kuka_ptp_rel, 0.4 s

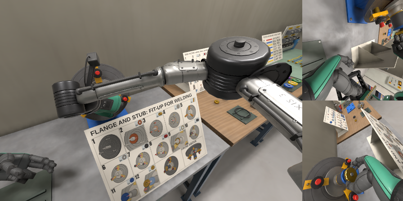R joints 101 3 -101 95 52 -97 -147, 519 84 255, 84 33 -43, 7 -85 -52, 43, tips 16 21 124, 24 78 125, 6 79 125, -10 40 63, -21 39 57. L joints -6 73 -7 96 136 -84 41, 324 276 163, -48 -88 6, -46 31 83, 75, tips 15 -2 124, 23 -92 126, 6 -91 125, -10 -40 66, -22 -39 60. Torso joints 343. Base. Head -10 36. Camera 104 -14 546, 77 -14 -62, -17 -99 1

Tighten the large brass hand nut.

R: PTP_REL {A1 -9.26, A2 9.41, A3 16.21, A4 0.81, A5 10.04, A6 10.33, A7 21.57}
R: GRIP(26.9)
R: SET_thumb({thumb_x -0.4, thumb_y 4.8, thumb_z -1.5})
R: SET_index({index_x -0.8, index_y -5.2, index_z -1.4})
R: SET_middle({middle_x 0.2, middle_y -5.4, middle_z -0.8})
R: SET_ring({ring_x 0.1, ring_y -0.1, ring_z -4.0})
R: SET_little({little_x -0.6, little_y 0.0, little_z -1.6})
L: PTP_REL {A1 -0.95, A2 0.86, A3 1.11, A4 0.62, A5 0.82, A6 0.20, A7 0.10}
L: GRIP(74.8)
SET_torso({t1 -4.7})
